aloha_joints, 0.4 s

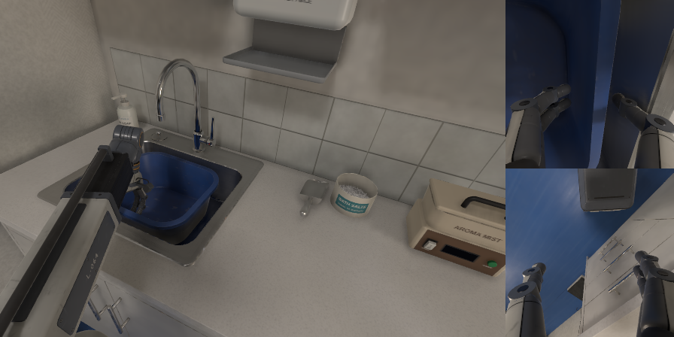R joints 0 113 4 0 -113 -90, 441 -169 960, 0 0 -100, 0 100 0, 126, tips 0 -75 146, 12 74 147, -12 74 147. L joints 72 97 113 -8 -111 -29, 169 626 867, -19 -20 -96, -69 -67 27, 59, tips 0 41 144, 12 -35 147, -12 -35 147. Torso joints 530. Camera 269 -6 1471, 35 73 -59, 92 -37 9
[1.252, 1.690, 0.113, -0.131, -1.937, -0.509, 0.47, 0.000, 0.041, 0.144, 0.012, -0.035, 0.147, -0.012, -0.035, 0.147, 0.000, 1.973, 0.004, 0.000, -1.973, -1.570, 1.00, 0.000, -0.075, 0.146, 0.012, 0.074, 0.147, -0.012, 0.074, 0.147, 0.530]

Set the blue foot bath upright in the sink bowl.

[1.270, 1.775, 0.101, -0.105, -1.959, -0.525, 0.46, 0.000, 0.040, 0.146, 0.012, -0.035, 0.147, -0.012, -0.035, 0.147, 0.000, 1.972, 0.004, 0.000, -1.973, -1.570, 1.00, 0.000, -0.075, 0.146, 0.012, 0.074, 0.147, -0.012, 0.074, 0.147, 0.530]
